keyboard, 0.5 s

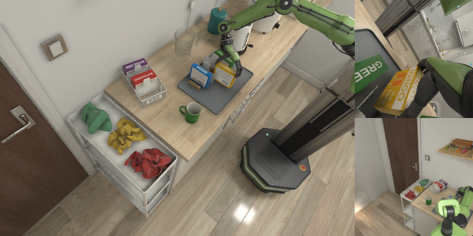R 366 915 877, -24 91 -35, 82 -1 -57, 96, tips 15 -21 118, 21 117 117, 4 116 119, -12 113 118. Base. Camera 1049, 9 85 51, 100 -10 0

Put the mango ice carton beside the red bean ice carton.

> a1 r57 l1 thumb 0 -3 -1 index 1 1 0 middle 0 -1 1
